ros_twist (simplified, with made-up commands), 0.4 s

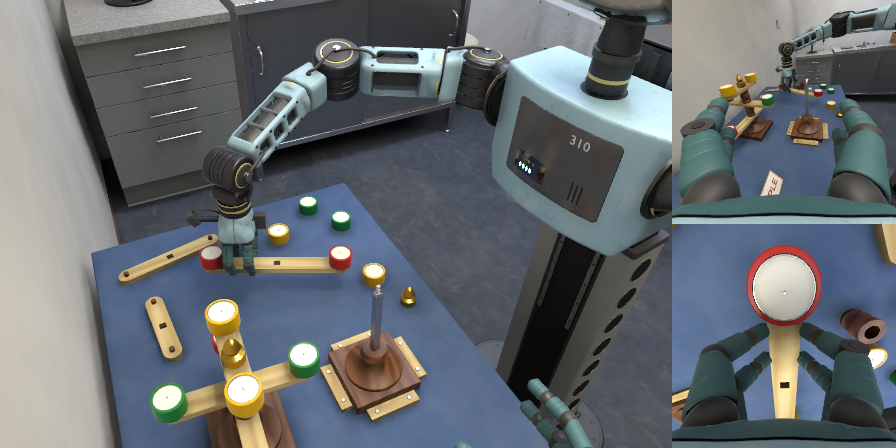R 572 -300 72, 1 -1 -100, -50 -87 0, 27, tips 19 -21 129, 19 22 130, -19 22 130, -19 -21 130. L 498 277 259, 16 -99 -7, -98 -15 -13, 112, tips 19 66 131, 19 -66 131, -19 -66 131, -19 66 131. Base. Camera 802 441 808, -39 -65 -65, -85 52 -1

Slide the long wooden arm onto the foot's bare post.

right_twist: {linear: {x: -0.110, y: 0.075, z: 0.182}, angular: {x: 0.00, y: -0.01, z: -0.66}}
right_gripper: {position: 0.012}
right_thumb: {thumb_x: 0.000, thumb_y: 0.000, thumb_z: 0.000}
right_index: {index_x: 0.000, index_y: 0.000, index_z: 0.000}
right_middle: {middle_x: 0.000, middle_y: 0.000, middle_z: 0.000}
right_ring: {ring_x: 0.000, ring_y: 0.000, ring_z: 0.000}
left_twist: {linear: {x: 0.000, y: 0.000, z: 0.000}, angular: {x: 0.00, y: 0.00, z: 0.00}}
left_gripper: {position: 0.112}
left_thumb: {thumb_x: 0.000, thumb_y: 0.000, thumb_z: 0.000}
left_index: {index_x: 0.000, index_y: 0.000, index_z: 0.000}
left_middle: {middle_x: 0.000, middle_y: 0.000, middle_z: 0.000}
left_ring: {ring_x: 0.000, ring_y: 0.000, ring_z: 0.000}
cmd_vel: {linear: {x: 0.000, y: 0.000}, angular: {z: 0.000}}
